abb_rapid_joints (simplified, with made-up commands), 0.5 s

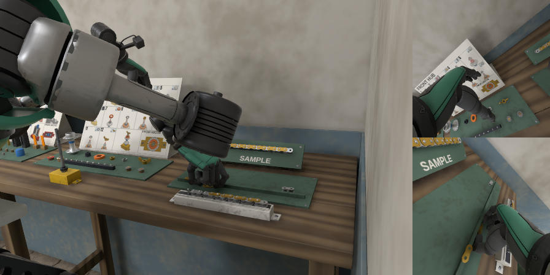R joints 60 37 -74 90 37 -111 134, 489 -245 3, 0 0 -100, 5 -100 0, 18, tips 17 23 106, 17 70 108, 6 43 74, -10 40 66, -21 39 60. L joints 58 3 -34 88 12 -100 34, 589 24 223, 0 0 -100, -100 0 0, 96, tips 15 12 123, 21 -106 124, 4 -106 125, -13 -107 122, -28 -104 102. Torso joints 284. Base. Camera -210 -598 370, 86 43 -28, 43 -90 -6
T_ROB_R: MoveAbsJ [59.6,37.5,-74.0,90.4,37.2,-110.9,134.5], v10, fine, tool0;
T_ROB_R: g_MoveTo 18.0;
T_ROB_R: Set_thumb [17.0,23.4,106.3];
T_ROB_R: Set_index [16.9,69.7,107.9];
T_ROB_R: Set_middle [5.8,43.2,74.4];
T_ROB_R: Set_ring [-9.9,39.9,66.0];
T_ROB_R: Set_little [-21.5,38.8,59.7];
T_ROB_L: MoveAbsJ [58.3,3.0,-34.0,88.2,11.7,-100.2,34.5], v10, fine, tool0;
T_ROB_L: g_MoveTo 96.0;
T_ROB_L: Set_thumb [15.0,12.0,123.1];
T_ROB_L: Set_index [21.1,-105.7,124.2];
T_ROB_L: Set_middle [3.9,-106.2,125.3];
T_ROB_L: Set_ring [-12.6,-106.9,121.5];
T_ROB_L: Set_little [-28.1,-104.4,102.2];
Set_torso [283.6];
Set_base [0.0,0.0,0.0];

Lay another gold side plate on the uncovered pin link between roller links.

T_ROB_R: MoveAbsJ [59.6,37.2,-74.1,90.2,37.1,-110.8,134.4], v10, fine, tool0;
T_ROB_R: g_MoveTo 10.8;
T_ROB_R: Set_thumb [18.0,28.4,106.3];
T_ROB_R: Set_index [17.9,64.9,107.6];
T_ROB_R: Set_middle [5.7,43.3,73.7];
T_ROB_R: Set_ring [-10.0,40.1,65.6];
T_ROB_R: Set_little [-21.3,38.7,59.8];
T_ROB_L: MoveAbsJ [58.3,3.0,-34.0,88.2,11.7,-100.2,34.4], v10, fine, tool0;
Set_base [-0.1,0.0,0.0];
